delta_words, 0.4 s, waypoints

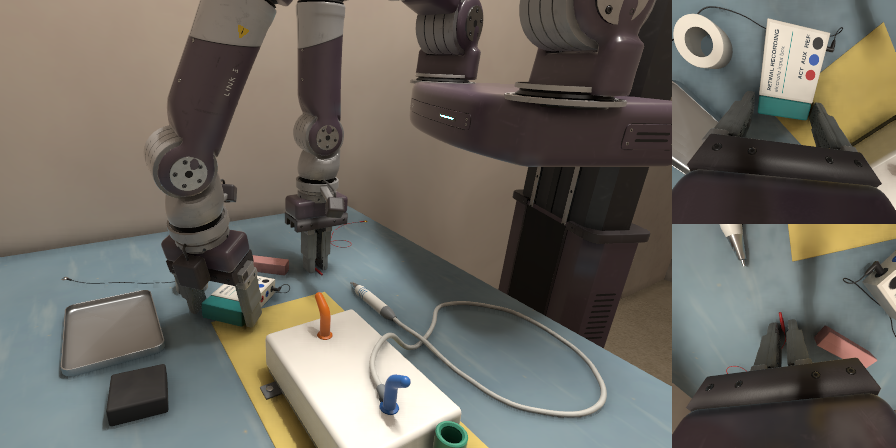R -24 328 652, 0 100 0, -86 0 -51, 14. L -142 320 490, 9 97 24, 95 -1 -32, 78. Base. Camera 343, 1 36 93, 100 -4 0

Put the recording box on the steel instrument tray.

R down 4 tipaway 0 L right 1 down 4 away 2 tipaway 0 B500500500
